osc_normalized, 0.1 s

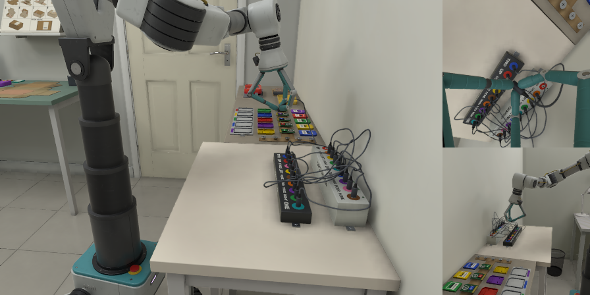R 554 119 156, 21 3 -98, 95 22 22, 9, tips 0 -12 165, 10 4 166, -9 4 166. Base. Camera 611 -817 426, -24 90 -38, 97 25 0

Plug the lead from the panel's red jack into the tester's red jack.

[0.139, 0.013, 0.007, 0.014, -0.065, -0.010, 1.00, 0.000, 0.000, 0.000, 0.000, 0.000, 0.000, 0.000, 0.000, 0.000, 0.000, 0.000, 0.000]
